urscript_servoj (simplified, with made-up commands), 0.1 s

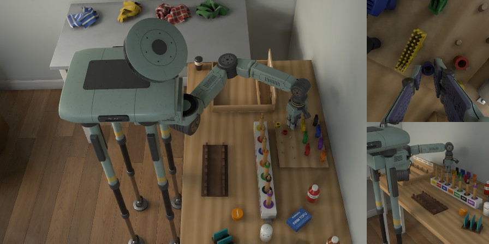R joints -61 97 86 96 83 93 25, 742 117 36, 0 0 -100, -87 -50 0, 22. Torso joints 616. Base. Camera 363 -1213 1680, -8 63 -77, 100 3 -7
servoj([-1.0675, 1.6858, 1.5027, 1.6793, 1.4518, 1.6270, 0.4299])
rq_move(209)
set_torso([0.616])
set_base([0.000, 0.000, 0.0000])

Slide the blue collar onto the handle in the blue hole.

servoj([-1.0674, 1.6898, 1.4984, 1.6779, 1.4475, 1.6308, 0.4348])
rq_move(224)
set_base([0.000, 0.000, 0.0002])
